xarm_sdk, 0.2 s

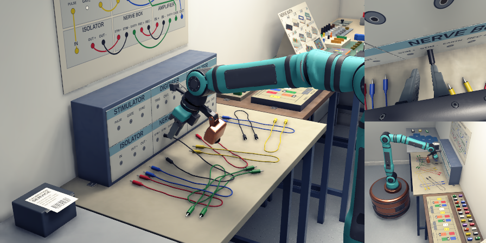R 710 80 81, 48 13 -87, 26 -97 0, 22. Camera -421 1144 760, 66 -65 -38, -70 -71 -2
arm.set_servo_cartesian([709.9, 79.6, 80.8, -179.7, -29.9, 14.7])
arm.set_gripper_position(172)

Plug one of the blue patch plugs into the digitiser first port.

arm.set_servo_cartesian([664.1, 139.3, 71.8, -179.7, -29.8, 20.2])
